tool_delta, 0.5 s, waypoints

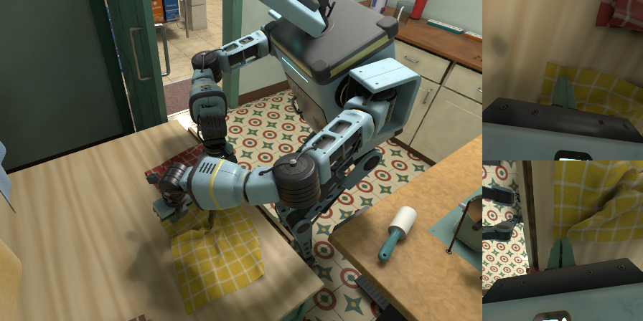R -41 751 722, 8 100 -6, -63 0 -78, 2. L -173 789 589, -15 98 16, 74 1 67, 0. Base. Camera 974, 3 68 74, 100 -4 0

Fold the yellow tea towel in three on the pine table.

R500500500500500500502 L500500497500500500536 B500500500
